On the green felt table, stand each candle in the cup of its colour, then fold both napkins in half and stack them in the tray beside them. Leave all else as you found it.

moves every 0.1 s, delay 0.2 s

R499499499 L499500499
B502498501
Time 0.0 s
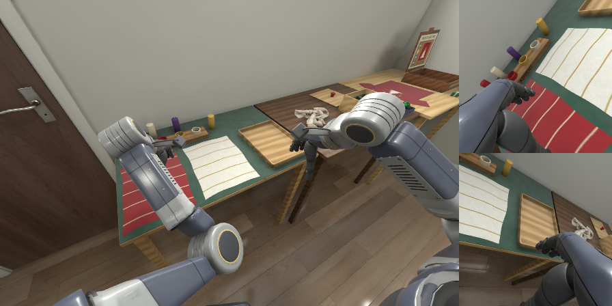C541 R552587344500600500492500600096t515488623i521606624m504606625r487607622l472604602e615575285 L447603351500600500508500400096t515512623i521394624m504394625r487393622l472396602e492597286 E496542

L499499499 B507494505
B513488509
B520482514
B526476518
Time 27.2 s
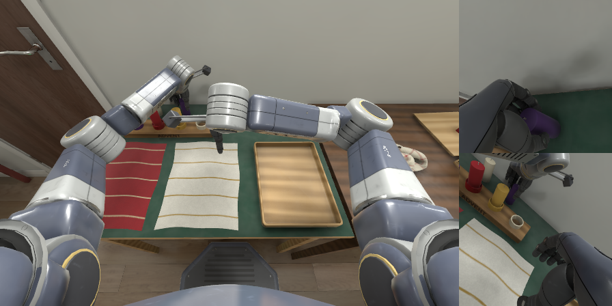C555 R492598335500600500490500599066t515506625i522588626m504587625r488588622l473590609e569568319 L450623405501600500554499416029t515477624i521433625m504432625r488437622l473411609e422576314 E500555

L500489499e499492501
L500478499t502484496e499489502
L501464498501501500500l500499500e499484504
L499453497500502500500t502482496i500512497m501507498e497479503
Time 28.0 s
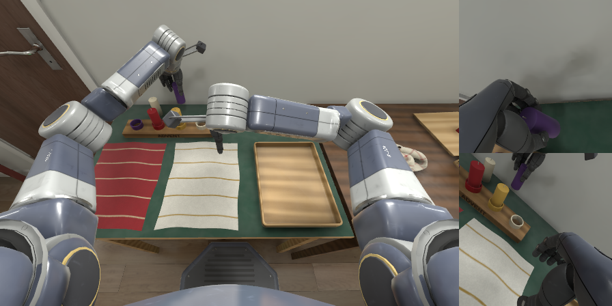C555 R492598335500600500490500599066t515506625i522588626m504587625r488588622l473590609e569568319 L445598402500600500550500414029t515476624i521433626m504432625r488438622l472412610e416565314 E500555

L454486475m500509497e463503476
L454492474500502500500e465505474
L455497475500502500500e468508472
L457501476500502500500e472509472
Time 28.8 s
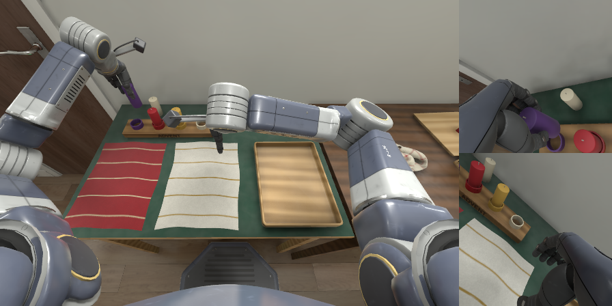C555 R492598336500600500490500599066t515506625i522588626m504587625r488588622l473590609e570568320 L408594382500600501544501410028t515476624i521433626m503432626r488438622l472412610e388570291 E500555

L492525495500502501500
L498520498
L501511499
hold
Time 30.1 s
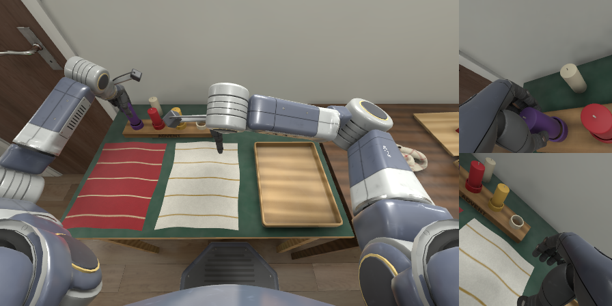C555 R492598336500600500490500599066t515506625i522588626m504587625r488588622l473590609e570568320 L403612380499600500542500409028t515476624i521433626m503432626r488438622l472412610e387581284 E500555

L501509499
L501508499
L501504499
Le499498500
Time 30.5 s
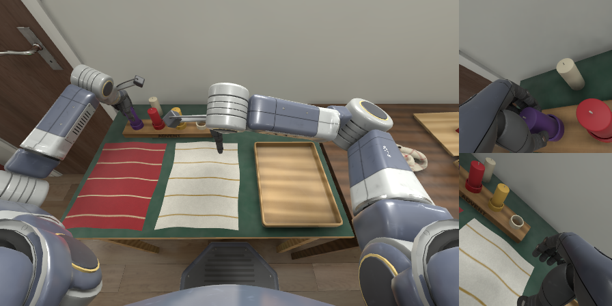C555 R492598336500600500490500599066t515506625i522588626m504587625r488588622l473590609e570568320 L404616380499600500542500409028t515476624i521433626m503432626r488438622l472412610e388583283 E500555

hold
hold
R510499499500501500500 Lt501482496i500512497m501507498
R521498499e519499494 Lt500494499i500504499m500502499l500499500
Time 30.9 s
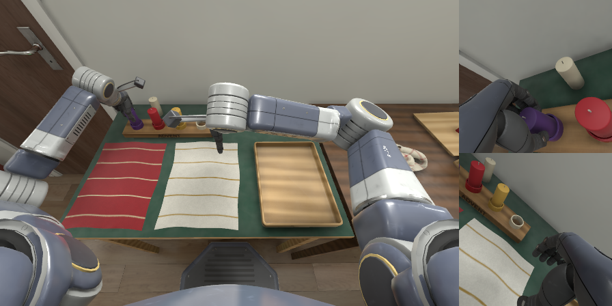C555 R492598336500600500490500599066t515506625i522588626m504587625r488588622l473590609e570568320 L403616380499600500542501409028t515476624i521433626m503433626r488438622l472412610e388583283 E500555

R534497499500502500500e534488490 L501499499t500501500i500499500m500499500r500499500
R545496499500503500500e545488484 L501498499t500502500i499498500m500498500r500497500l500498499
R551496499500503500500e548498477 L501491499t500503500i500497500m500497500r500496500l500497499
R552496499500503500500e547505472 L501483499t500503500i500496500m500496500r500495500l500496499
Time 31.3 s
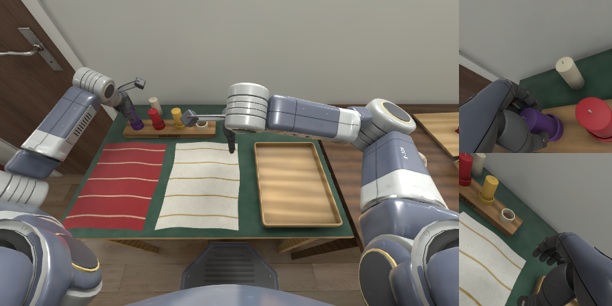C555 R509597336500600500493500600066t515506625i522588626m504587625r488588622l473590609e584565315 L403616380499600500542500409033t515479624i520431626m503431626r488436622l472411609e388583283 E500555

R551496499500503500500e542506469 L501473500500497500500t500511500i500487500m500488500r500486500l500490496
R547496499500503499500e539506468 L503469503500493500500t500515500i500483500m500484500r500480500l500488494
R537496499 L510479516500489500500t500511500l500491495
R525498499500502500500 L517494530500486500500r500489499l500497498
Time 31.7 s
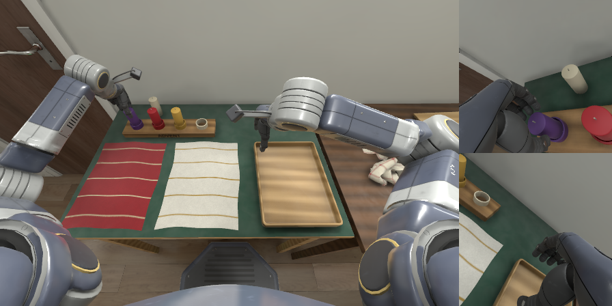C555 R528595336500600500497500600066t515506625i522588626m504587625r488588622l473590609e603567302 L404606381500600500547500412054t515488624i521419626m503419626r488423622l472402605e387577287 E500555

R512500500 L521504538500487500500m501498500l499500500
R504499500 L522507539500488500500l499501500
R500499499 L521509536501488500500l499501501e539488535
L518509530501488500500l500502501
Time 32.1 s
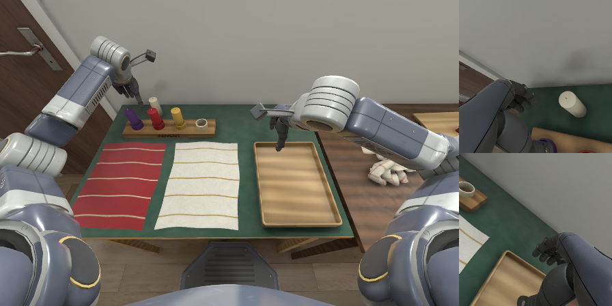C555 R534595336500600500499500600066t515506625i522588626m504587625r488588622l473590609e608569296 L413607398500600499565499424066t515494624i521412626m504413626r488412621l472403606e401572303 E500555

L510508518501490500500l500503501
L504506506501493500500l500505502
L500503500l500505502
L500501499
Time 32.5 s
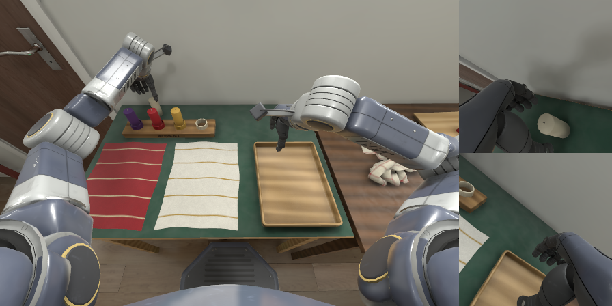C555 R534595336500600500499500600066t515506625i522588626m504587625r488588622l473590609e608569296 L417610405501600500575500433066t515494624i521412626m504413626r488412621l472407608e412569312 E500555

Ll500502501
hold
hold
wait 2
R499500499
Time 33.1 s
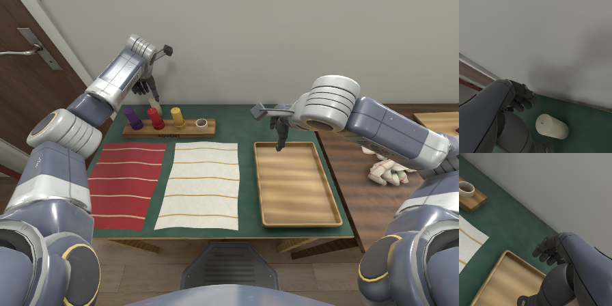C555 R534595336500600500499500600066t515506625i522588626m504587625r488588622l473590609e608569296 L417610405501600500574500433066t515494624i521412626m504413626r488412621l472410609e413569312 E500555

hold
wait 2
L500506499500499500500t500495500i500503500m500505500r500506500l500504500
L499514498
L499519498m500505500l500504500
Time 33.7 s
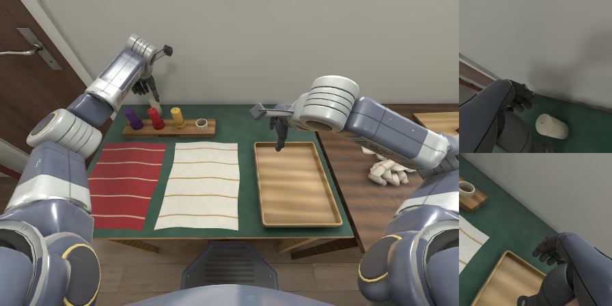C555 R534595336500600500499500600066t515506625i522588626m504587625r488588622l473590609e608569297 L417611405501600500575500433066t515493624i521412626m504413626r488412621l472410609e413570312 E500555

L499520499500499501500t500496500i500503500m500505500r500505500l500505500
L500519499t500496500i500503500m500506500r500505500l500505500
L500515499500500500500t500496500i500504500m500506500r500505500l500505500
L500509498t500496500i500504500m500506500r500505500l500505500
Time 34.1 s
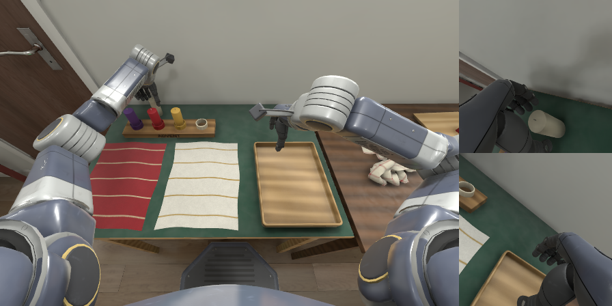C555 R534595336500600500499500600066t515506625i522588626m504587625r488588622l473590609e608569297 L417619405500600500575500434055t515488624i521416626m504420626r488420621l472417609e414574311 E500555

Lt500496500i500504500m500506500r500504500l500505500
Lt500496500i500505500m500506500r500504500l500505500
Lt500496500i500505500m500506500r500504500l500505500
Lt500496500i500506500m500506500r500504500l500505500
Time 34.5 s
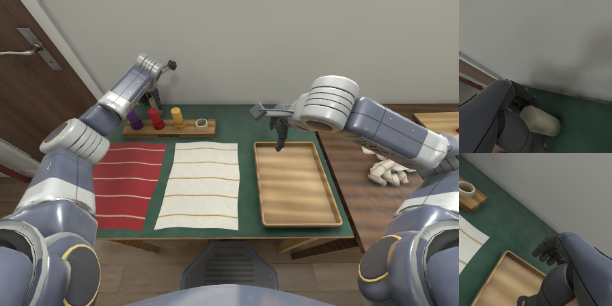C555 R534595336500600500499500600066t515506625i522588626m504587625r488588622l473590609e608569297 L417623405500600500575500434043t515483624i521421626m504428626r488425621l472424609e414575311 E500555

Lt500496500i500506500m500506500r500504500l500505500
Lt500496500i500507499m500506499r500504500l500505500
Lt500501500i500507500m500501499r500504500l500505500
L500499499i500506500r500504500l500505500
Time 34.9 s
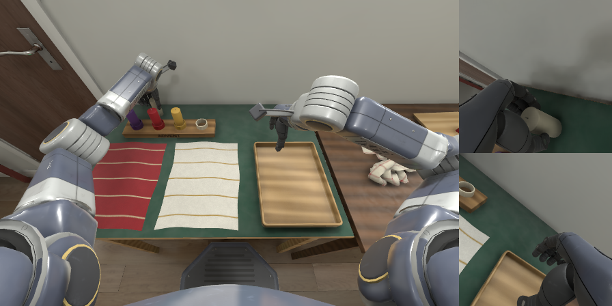C555 R534595336500600500499500600066t515506625i522588626m504587625r488588622l473590609e608569297 L417623405500600500575500434033t515479625i521429626m504434626r488430621l472430609e414575311 E500555

Lt500498500i501500500m500502499r500505500l500505500
Lt501486498i500503499m500504499r500506500
Lt502478495i500506497m500506498
L500498499t501479495i499509497m500507498
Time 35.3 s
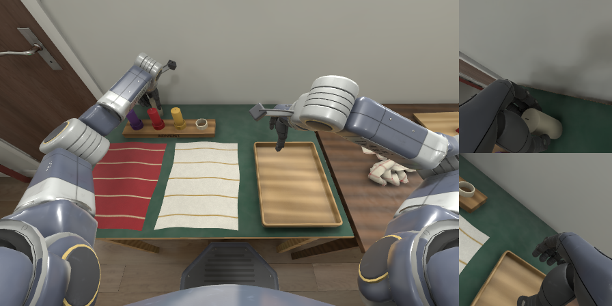C555 R534595336500600500499500600066t515506625i522588626m504587625r488588622l473590609e608569297 L417623405500600500575500434031t515479625i521432626m504435625r488437621l472437609e414575311 E500555

L500490499500501500500t501480495i500511497m500509497r500502500l501501500
L500480499500503500500i500512497
L500466499500507500500t501480495e492484499
L501455498500510500500t501478494i499512497m501509497e490479499
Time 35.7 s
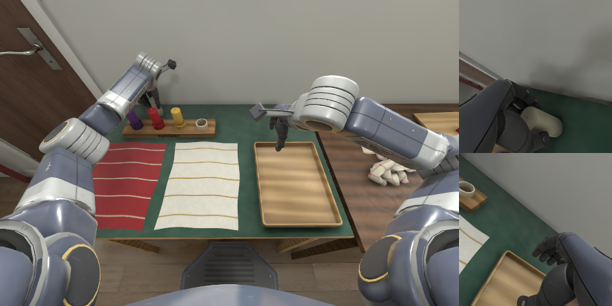C555 R534595336500600500499500600066t515506625i522588626m504587625r488588622l473590609e608569296 L417620405500600500575500433028t516477624i521432625m503435626r488440621l472438609e413574311 E500555

L506450495500513500500t501476493i499514497e490480498
L514453492500515500500t502474492i499514496m501510496e491483497
L526463487500515500500
L537474481500514500500i499515495
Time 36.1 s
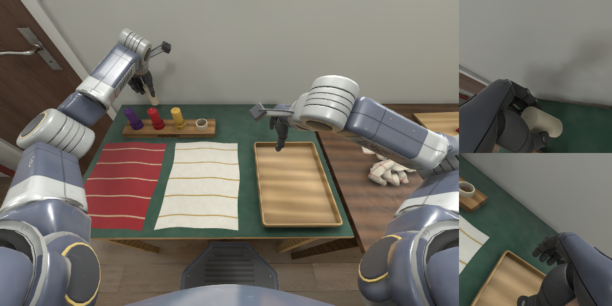C555 R534595336500600500499500600066t515506625i522588626m504587625r488588622l473590609e608569297 L420599404500600500560500420028t515476624i522432626m504435626r488441621l473438609e408566310 E500555

L544486478500513500500
L546493477500513500500e501502501
L547496477500512500500e503501502
L547496477500512499500
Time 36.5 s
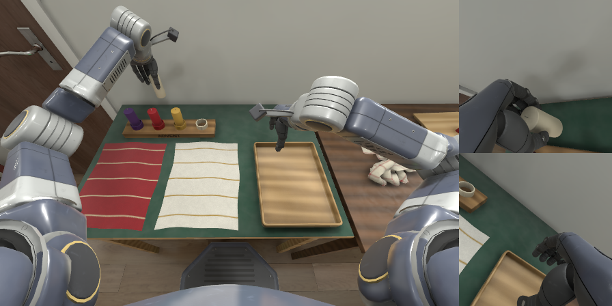C555 R534595336500600500499500600066t515506625i522588626m504587625r488588622l473590609e608569297 L435592396500600500544500410028t515476624i522432625m504435626r488441621l473438609e406565309 E500555

L547498477499512499500
L545500478499512500500
L540507480500512500500e508505504
L534515483500513500500
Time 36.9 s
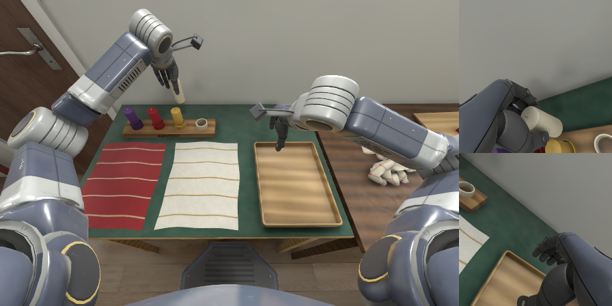C555 R534595336500600500499500600066t515506625i522588626m504587625r488588622l473590609e608569297 L459591386500600500525500403028t515476624i522432625m504435626r488441621l473438609e410567311 E500555

L523523488500512500500
L513528493500511499500
L505527496500509499500
L501521498500506500500
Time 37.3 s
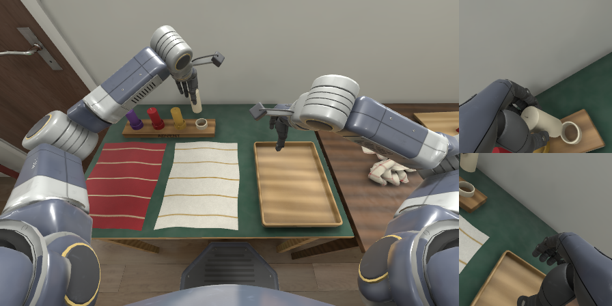C555 R534595336500600500499500600066t515506625i522588626m504587625r488588622l473590609e607568297 L470600381500600500506500400028t515476624i522432625m504435626r488441621l473438609e410573310 E500555

R500499499 L500510499
L500502499
hold
hold
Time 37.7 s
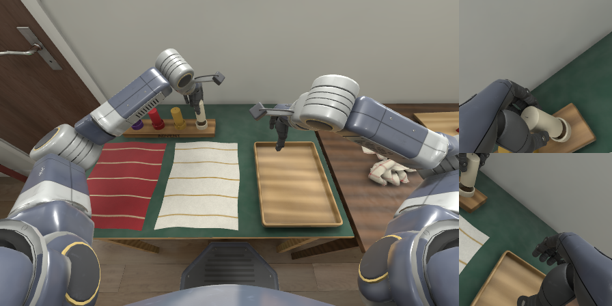C555 R534594336500600500499500600066t515506625i522588626m504587625r488588622l473590609e608568297 L470606380500600500501500400028t515476624i522432625m504435626r488441621l473438609e410577308 E500555

hold
hold
L499499499
hold
L499499499
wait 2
L499505499
L499510499e499503498
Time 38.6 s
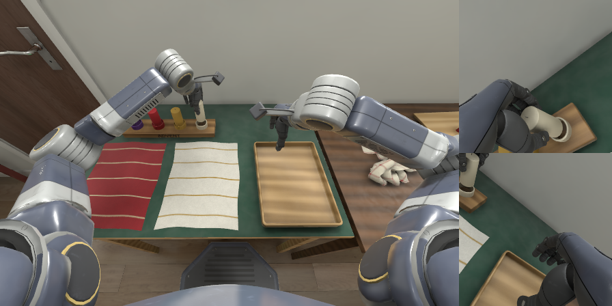C555 R534594336500600500499500600066t515506625i522588626m504587625r488588622l473590609e608568297 L470606380500600500501500400028t515476624i522432625m504435626r488441621l473438609e409577308 E500555

L499511500e499503498
L500510500e500505498
L500510499t501475493i498515496m501511496e500506498
L500510499e500505498
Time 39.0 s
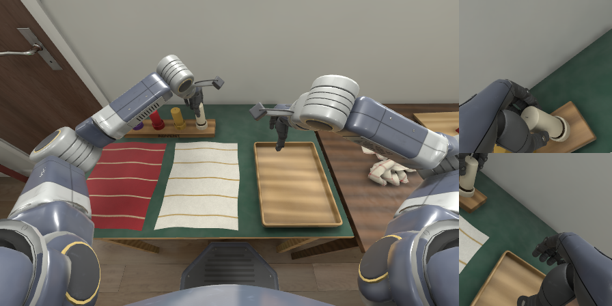C555 R534595336500600500499500600066t515506625i522588626m504587625r488588622l473590609e608569297 L470611380500600500501500400028t515476624i522432625m504435626r488441621l473438609e409579307 E500555

L499509499
L499508499
hold
hold
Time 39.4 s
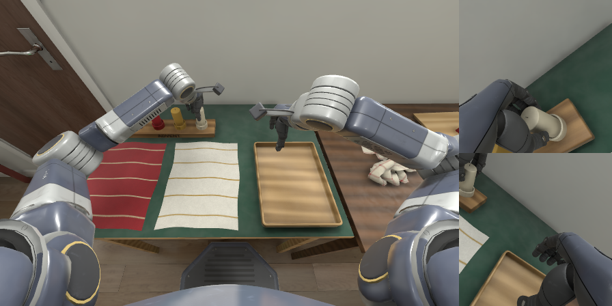C555 R534595336500600500499500600066t515506625i522588626m504587625r488588622l473590609e608569297 L469615381500600500501500400028t515476624i520432626m504435626r488441621l473438609e409581306 E500555

L500500499
hold
hold
hold
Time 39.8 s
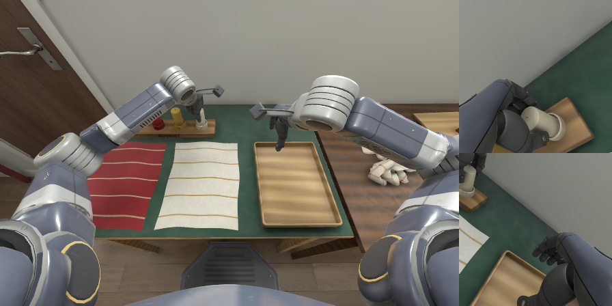C555 R534595336500600500499500600066t515506625i522588626m504587625r488588622l473590609e608569297 L470616381500600500501500400028t515477624i520432626m504435626r488441621l473438609e409582306 E500555

Lt500487497i500508498m501506498
Lt500499500i500501500m500501500
Lt500501500i500498500m500498500r500498500l500498500
Lt500502500i500497500m500497500r500497500l500497500
Lt500503500i500496500m500496500r500495500l500495500
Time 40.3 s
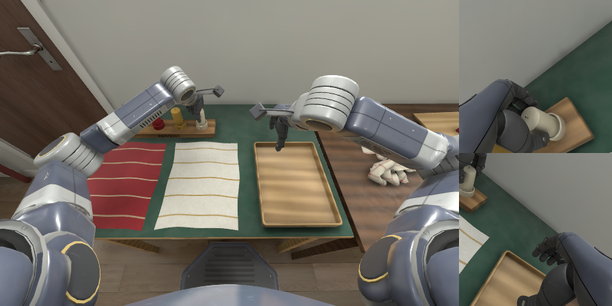C555 R534595336500600500499500600066t515506625i522588626m504587625r488588622l473590609e608569297 L470616381500600500501500400031t515479625i521431626m504434626r488440621l473438609e409581306 E500555

L500499499t500506500i500493500m500490500r500490500l500490500
Lt500513500i500486500m500485500r500484501l499480501
Lt500513500i500486500m500484500r500479501l499479500
Lm500489499r500484500l500486499
